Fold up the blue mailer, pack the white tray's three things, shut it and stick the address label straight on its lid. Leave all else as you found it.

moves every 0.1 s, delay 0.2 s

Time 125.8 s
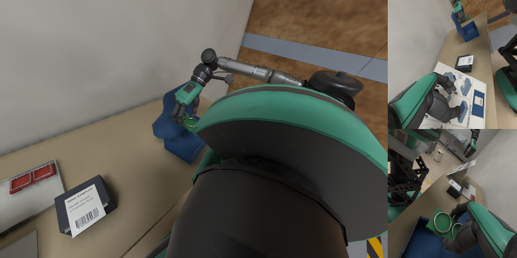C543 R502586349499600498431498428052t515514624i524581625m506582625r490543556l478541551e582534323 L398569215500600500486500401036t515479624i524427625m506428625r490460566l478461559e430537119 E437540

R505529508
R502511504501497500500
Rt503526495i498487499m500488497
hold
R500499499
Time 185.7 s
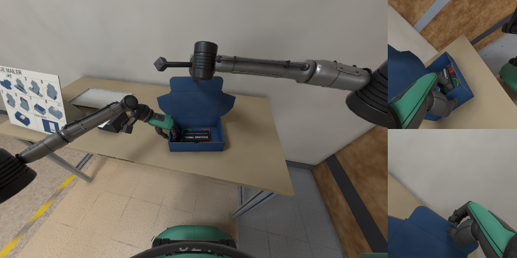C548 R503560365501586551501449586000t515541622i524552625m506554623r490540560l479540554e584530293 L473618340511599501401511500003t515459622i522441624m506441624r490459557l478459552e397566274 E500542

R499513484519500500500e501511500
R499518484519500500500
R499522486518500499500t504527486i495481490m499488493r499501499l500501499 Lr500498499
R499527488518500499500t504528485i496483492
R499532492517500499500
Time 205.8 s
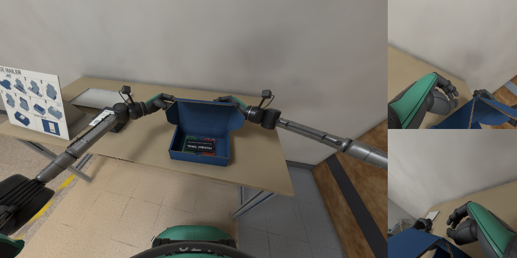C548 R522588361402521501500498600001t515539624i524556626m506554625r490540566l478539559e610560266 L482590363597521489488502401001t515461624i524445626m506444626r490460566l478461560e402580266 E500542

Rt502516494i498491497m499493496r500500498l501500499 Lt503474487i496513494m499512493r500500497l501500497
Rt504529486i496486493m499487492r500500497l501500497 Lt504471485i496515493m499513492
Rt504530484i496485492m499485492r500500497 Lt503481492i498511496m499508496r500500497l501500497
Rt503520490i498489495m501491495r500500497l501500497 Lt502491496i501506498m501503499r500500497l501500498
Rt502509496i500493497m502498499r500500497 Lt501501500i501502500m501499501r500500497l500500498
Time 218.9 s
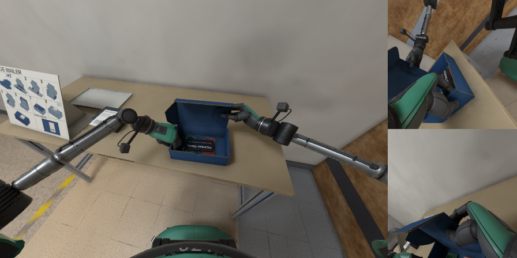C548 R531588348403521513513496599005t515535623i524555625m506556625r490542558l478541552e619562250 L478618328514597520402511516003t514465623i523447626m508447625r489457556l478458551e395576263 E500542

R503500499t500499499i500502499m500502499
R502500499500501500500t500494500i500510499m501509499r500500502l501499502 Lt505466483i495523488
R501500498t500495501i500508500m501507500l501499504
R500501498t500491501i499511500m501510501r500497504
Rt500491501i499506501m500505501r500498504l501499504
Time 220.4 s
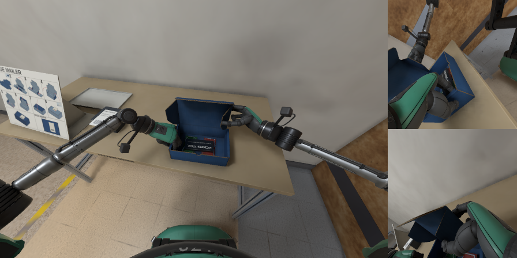C548 R532588344403521516515496599055t515509623i524578625m507579625r490540566l479539559e620563245 L478618329514597520402511516003t515465623i524448626m508447625r489457556l478458551e395576262 E500542

R500501499t500502501
R500501498t500500501i500504500m500504500
R500500499i500503500
R500500499t500497500i500504500m500504500 Lt506466483i494524487
R500500499t500499499i500503500
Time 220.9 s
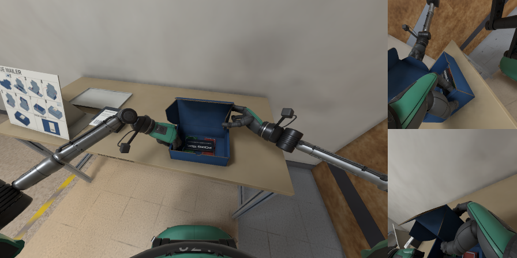C548 R532588343403521516515496599064t515506625i524585625m507585625r490540566l479539559e620563244 L478618329514597520402511516003t515465623i524448626m508447625r489457556l478458551e395576263 E500542

R500501498t500497499i500505500m500505500
R500501498t500498500
R500501499t500498500
R500501499t500497500i500503500m500503500
R500501499
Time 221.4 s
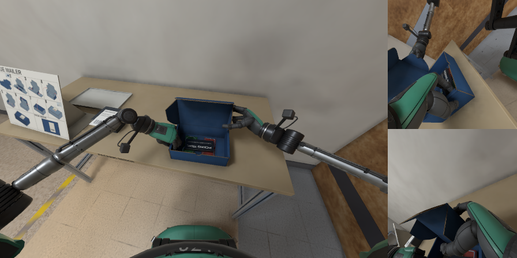C548 R532588342403521516515496599073t515503624i524591625m507591625r490540566l479539559e620563243 L478618329514597520402511516003t515465623i523448626m508447625r489457556l478458551e395576263 E500542

R500500498t500496500i500504500m500504500
Ri500502500
R500501498t500495500i500504500m500505500
R503501498
R517500497499501499500
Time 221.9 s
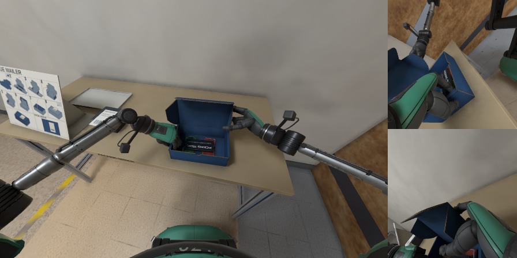C548 R532588341403521516515496599082t515498624i524595625m507595625r490540566l479539559e620563242 L478618329514597520402511516003t515465623i523448626m508447625r489457556l478458551e395576263 E500542

R531499496499501498500
R540500495499500498500t500501500
R542501495500500497500t500504500i500497500m500497500
R545500495500500497500t500506501i500498500
R544500494499500496500t500518501i499491501m499491500r500500498l500501498
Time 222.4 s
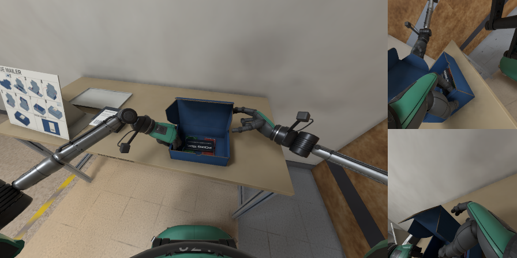C548 R544588338404523516516497599088t515496624i524598625m507599625r490540566l479539559e625553236 L478618329514597520402511516003t515465623i523448626m508447625r489457556l478458551e395576263 E500542

R529500497t500501500i500499500m500499500r500499500l501500500
R511500499t500510500i500494500m500495500r500500499l501500499
Rt500493499i500502499m500501500r500500501l500500501
Rl500500501
hold
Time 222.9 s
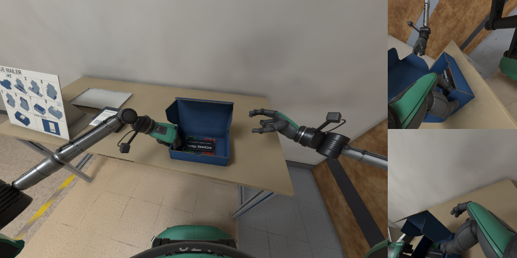C548 R558588336405528516516497599068t515508625i523591626m506592625r490540565l479539559e627544233 L478618329514597520402511516003t515465623i523448626m508447625r489457556l478458551e395576263 E500542

hold
hold
R499501503
hold
R500501502
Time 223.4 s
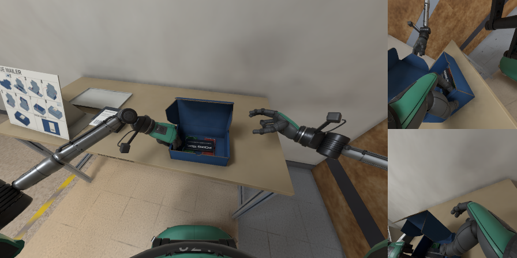C548 R558588336405528516516497599078t515501624i523594625m506593625r490540566l479539560e627545233 L478618329514597520402511516003t515465623i523448626m508447625r489457556l478458551e395576263 E500542

hold
hold
Lt507466483i494523487m497512494
hold
R500500503501500499500
R501500504502501497500
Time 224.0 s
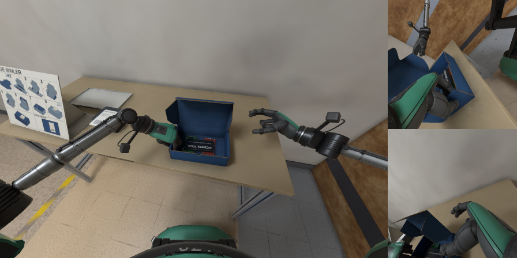C548 R558588336405528516516497599078t515501624i523594625m506593625r490540566l479539560e627545233 L478618328514597520402511516003t515465623i524448625m504447625r489457556l478458551e395576263 E500542

R502500506504502496500
R502500508505503494500 L499508500
R503500510506504492500
R504500511507504489500
R505500512508504487500
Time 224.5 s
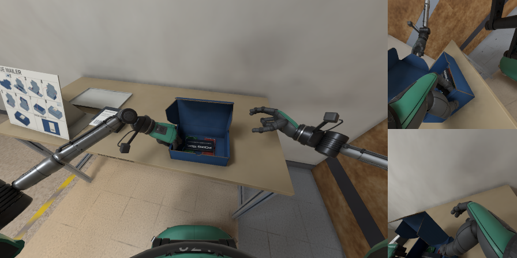C548 R559588339409534522519488597078t515501624i523594625m506593625r490540566l479539560e627546233 L478618328514597520402511516003t515465623i524448625m504447625r489457556l478458551e395576262 E500542

R506501512508505486500
R507503512507505484500e500501500
R507504511506504482500e500500501
R507504511506503479500e500501501
R506507509505502478500e499504502
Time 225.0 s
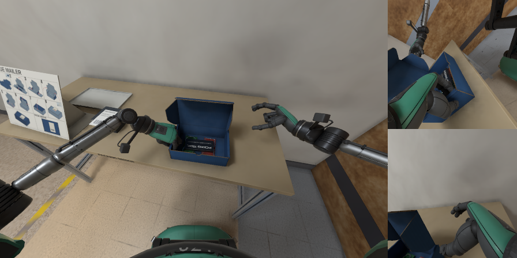C548 R563590345422553534520471593078t515500624i523594625m506593625r490540566l479539560e627547233 L478618328514597520402511516003t515465623i524448625m504447625r489457556l478458551e395576262 E500542

R506509507503500477500e499503502 Lt506466483i493524487
R506509504502498476500e499502503
R504510500501494475500e500502500
R503511497500492475500e499503502
R501511493499489475500e499503501
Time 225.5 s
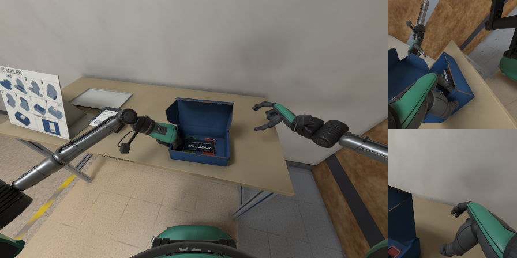C548 R567595347448578536504460592078t515500624i523594625m506593625r490540566l479539560e626548234 L478618328514597520402511516003t514465623i523448625m504447625r489457556l478458551e395576263 E500542

R499510490498486475500e500502500
R496510487498483477500e499503502
R494507485498481478500e499502503
R493506483498478480500e499503502
R492504481499476482500e499503501
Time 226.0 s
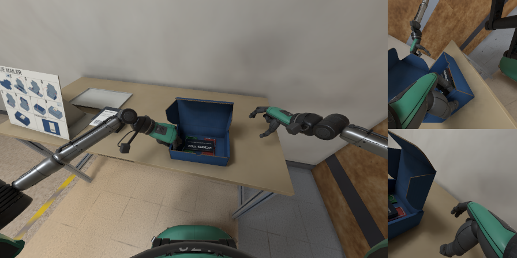C548 R567600341476594524466469589078t515500624i523594625m506593625r490540566l479539560e626550235 L478618328514597520402511516003t514465623i523448625m504447625r489457556l478458551e395576262 E500542

R491502481500475485500e499503501
R490500481500474487500
R490499481501474489500
R489497482502474491500
R490496483502475493500
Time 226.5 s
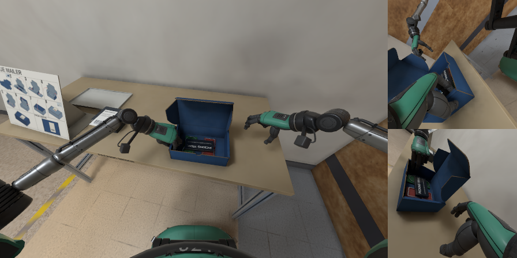C548 R563601330493598517426483565078t515500624i523594625m506593625r490540566l479539560e626550235 L478618328514597520402511516003t514465623i523448625m504447625r489457556l478458551e395576262 E500542

R490495484503477494500 Lt506466484i494525486
R491495486503479496500
R492496488503481497500
R494496490502484498500
R495496492502487499500
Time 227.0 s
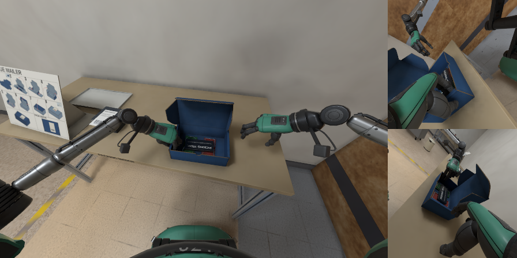C548 R559599322495598521405489530078t515500624i523594625m506593625r490540566l479539560e626551236 L478618328514597520402511516003t514465623i523448625m504447625r489457556l478458551e395576263 E500542

R496497495502491500500
R497499497501494500500
R499500499
hold
hold
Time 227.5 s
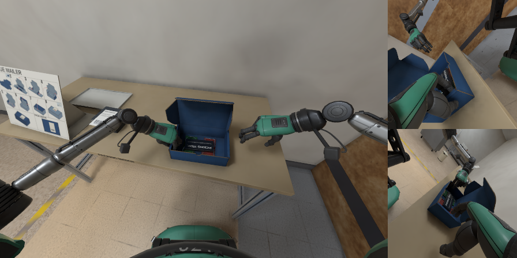C548 R557597319493597522402490515078t515500624i523594625m506593625r490540566l479539560e625551236 L478618328514597520402511516003t514465623i523448625m504447625r489457556l478458551e395576262 E500542

R499500501t500501500i500498500m500499500
R494502501t500503500i500497500
R489503500t500510501i500494501m500495500r500500499l500500499
R485504500t500504500i500496500r500500501l501500500
R485504500t500509500i500494500m500495500r500500499l500500499
R485504500t500499500i501499500m500498500r500500501l500500501
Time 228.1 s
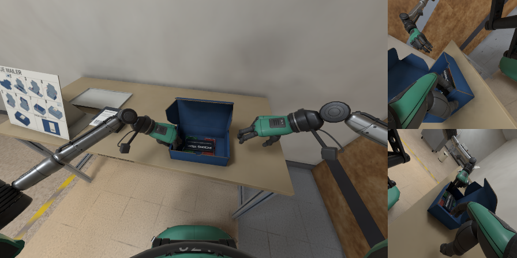C548 R554598319493597522402490516068t515506625i523589626m506590625r490540566l479539559e625554237 L478618328514597520402511516003t514465623i523448625m504447625r489457556l478458551e395576262 E500542

R485504499t500503500i500498500m500497500r500500499l500500501
R485503500t501513499i500492500m500492499r500500498l500500499 Lt505466484i494526485
R485504500t500503500i500495500m500495500r500500501l501500500
R485504500t500501500i500498500m500498500r500500501
R485504500t500507499i500495500m500495500r500500499l500500499
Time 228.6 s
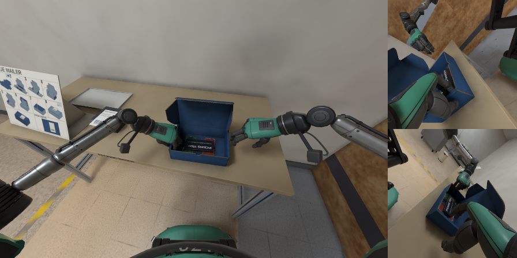C548 R546600318493597522402490516050t516516624i523581625m506582625r490540565l478539559e622559240 L478618328514597520402511516003t514465623i523448625m504447625r489457556l478458551e395576262 E500542

R486504500t500499500i500499500m500499500r500501500l500501500
R486504499t500507499i500495499m500495499r500500499l500500499
R485504499t499500500i500498500m500498500r500500501l500500501
R485505500t500504500i500498500
R488509501t501515497i499492499m500493499r500500499l500500499
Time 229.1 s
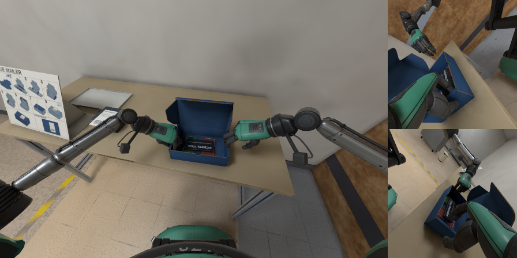C548 R539602318493597522402490516043t515519624i524577625m506577625r490540565l479539559e619564243 L478618328514597520402511516003t514465623i523448625m504447625r489457556l478458551e395576262 E500542

R492513500t500503500i500496500m500496500r500500501l501500500
R496519500t500501501i500496501m500496501r500500501
R499524500t499499502i501497501m500497501l500500501 L499507501
R500527501i500495500m500496500 L499504501
R500526501i500496500m500495500 L499501501
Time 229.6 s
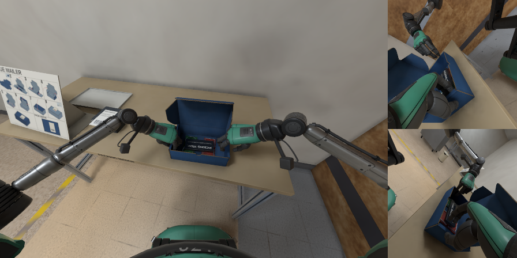C548 R535608317493597522402490516031t515525624i523571626m506572625r490540566l479539559e617569243 L478618328514597520402511516003t514465623i523448625m504447625r489457556l478458551e395576262 E500542

R500517501t500507498i500496499m500497499r500500499l500500499 L499500501
R500507501t500501500i500499500m500498500r499500500l501500500
Rt500499500r499500500
Rt500500501i500498500m500498500r500500501 Lt503474490i496520490m502511495
Rt500504500i500495500m500495500 Lt501491497i499507497m501503498
